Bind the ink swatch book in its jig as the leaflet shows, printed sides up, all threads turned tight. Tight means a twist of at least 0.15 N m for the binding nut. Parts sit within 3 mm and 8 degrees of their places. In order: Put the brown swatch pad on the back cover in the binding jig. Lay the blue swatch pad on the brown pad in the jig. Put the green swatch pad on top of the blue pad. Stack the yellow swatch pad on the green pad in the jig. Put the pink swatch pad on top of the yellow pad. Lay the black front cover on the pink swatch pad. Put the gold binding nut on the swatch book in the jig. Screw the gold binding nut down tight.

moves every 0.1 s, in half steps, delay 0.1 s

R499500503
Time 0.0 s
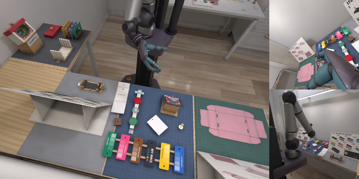C556 R539624380595517474470529409096t515488623i521606624m504606625r487607622l472604602e517535461

R499496503
R499488503e500488500
R499474503e500476500
R501460502e497460497
R501448502e500450500
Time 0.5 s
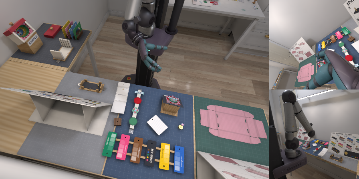C556 R539621380595517474470529409096t515488623i521606624m504606625r487607622l472604602e517532462

R499436503e507444508
R499432503e510442511
R499432503e510442511
R498438501e506444504
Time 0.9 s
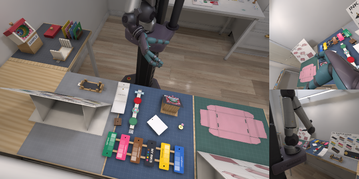C556 R539611381595517474470529409096t515488623i521606624m504606625r487607622l472604602e518522463

R498444501e500446500
R498444501e500446500
R499446503e497446497
R499446503e497444497
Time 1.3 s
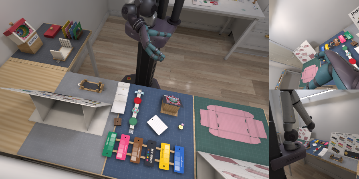C556 R539602380595517474470529409096t515488623i521606624m504606625r487607622l472604602e519513464

R499446503e497444497
R501444502e499444498
R501444502e499444498
R501442502e500444500
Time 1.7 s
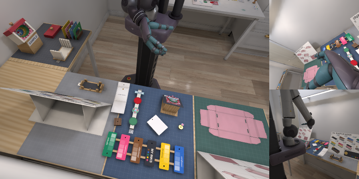C556 R539593380595517474470529409096t515488623i521606624m504606625r487607622l472604602e519504463

R499444503e500444500
R499444503e497446499
R499444503e499444498
R499446503e497444497
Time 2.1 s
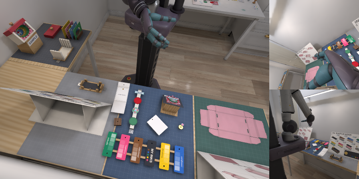C556 R539583380595517474470529409096t515488623i521606624m504606625r487607622l472604602e518495463

R499452503e491446490
R499462503e487452485
R499476503e490468489
hold
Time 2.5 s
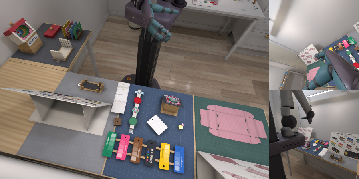C556 R539577380595517474470529409096t515488623i521606624m504606625r487607622l472604602e517488462

hold
hold
hold
B502503500
